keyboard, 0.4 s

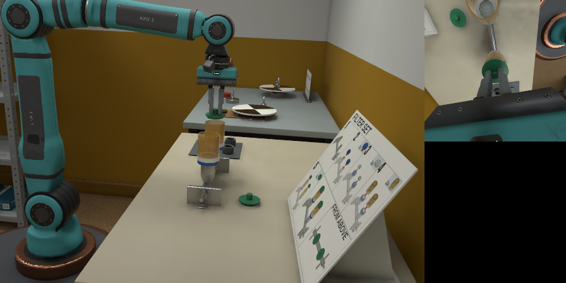R 21 276 1197, 0 100 0, -100 0 6, 15. Camera 1273, 1 30 95, 100 -4 0

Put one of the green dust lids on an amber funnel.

> f9 x6
